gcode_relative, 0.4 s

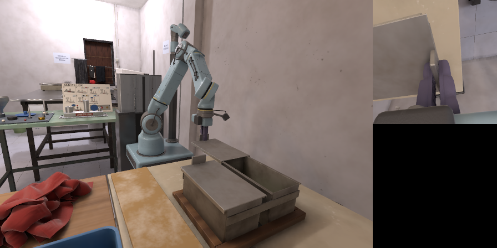R 423 105 114, 1 1 -100, -100 3 -1, 5. Base. Camera 1036 -329 354, -84 48 -24, 48 87 4

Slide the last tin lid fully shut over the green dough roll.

G91 G1 X8.7 Y-0.4 Z0.4 A0.0 B0.0 C0.0 S0.0
